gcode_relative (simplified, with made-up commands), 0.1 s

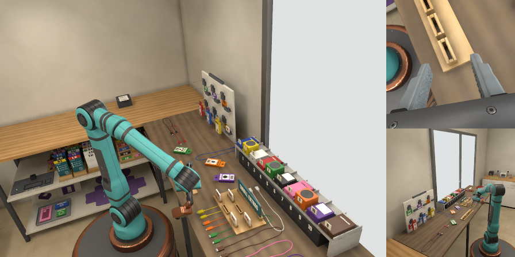R 374 -260 871, 19 63 -75, 96 -29 0, 51. Camera 97 -1264 1759, 28 83 -48, 92 -37 -11

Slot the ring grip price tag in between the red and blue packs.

G91 G1 X3.7 Y-14.7 Z-0.4 A-0.1 B-0.1 C-7.1 S51.2
